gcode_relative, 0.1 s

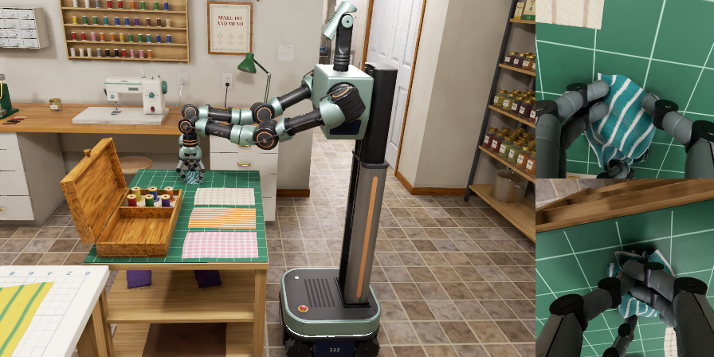R 665 -48 894, 1 20 -98, -99 13 1, 0, tips 0 1 143, 12 7 146, -12 13 145. L 647 43 878, 0 -2 -100, 99 10 0, 31, tips 0 25 146, 12 -23 147, -12 -23 147. Base. Camera 453 1667 1582, -7 -92 -40, -100 6 3

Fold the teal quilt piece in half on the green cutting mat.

T2 G91 G1 X-0.2 Y-0.2 Z-1.7 A0.0 B0.0 C0.0 S30.7
